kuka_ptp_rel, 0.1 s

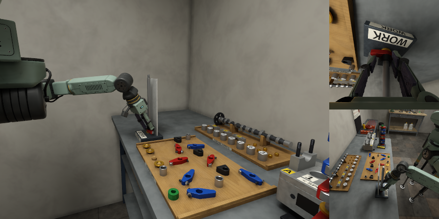R joints -73 89 84 129 108 75 132, 711 33 71, 48 -9 -87, 18 98 0, 40. Torso joints 617. Base. Camera 138 -583 327, 73 65 -21, 66 -75 0

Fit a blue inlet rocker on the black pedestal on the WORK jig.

PTP_REL {A1 -0.36, A2 0.26, A3 -0.50, A4 0.48, A5 -0.52, A6 0.23, A7 -0.08}
